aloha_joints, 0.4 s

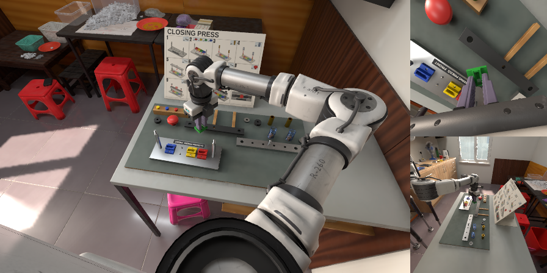R joints 32 97 -96 106 -84 83 16, 698 173 884, 0 0 -100, 85 -53 0, 15. Torso joints 627. Base. Camera 243 22 1412, 60 18 -78, 29 -96 0
[0.560, 1.701, -1.668, 1.853, -1.472, 1.440, 0.273, 0.14, 0.627, 0.000, 0.000, 0.000]

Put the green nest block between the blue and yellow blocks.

[0.546, 1.712, -1.644, 1.966, -1.471, 1.447, 0.111, 0.09, 0.627, 0.000, 0.000, 0.000]
